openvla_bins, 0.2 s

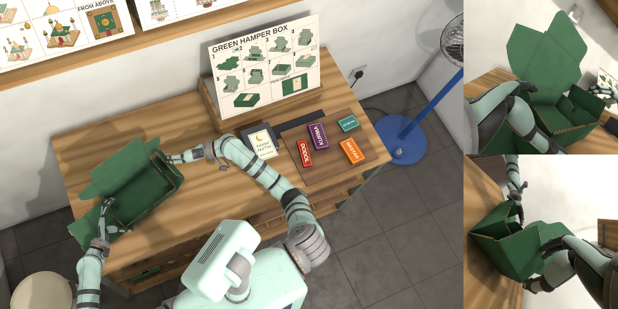R -194 10 1604, -71 2 70, -68 21 -70, 55, tips 13 8 104, 19 78 105, 4 72 105. L -374 204 1564, 78 -43 46, 56 81 -18, 81, tips 12 23 96, 18 -98 98, 9 -105 96. Base. Camera 1604, 6 -39 -92

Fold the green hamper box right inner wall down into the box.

128 128 128 128 128 128 162 128 128 128 129 127 129 128 126 128 128 128 129 128 128 128 255 128 128 128 128 128 128 128 128 128 128 128 128
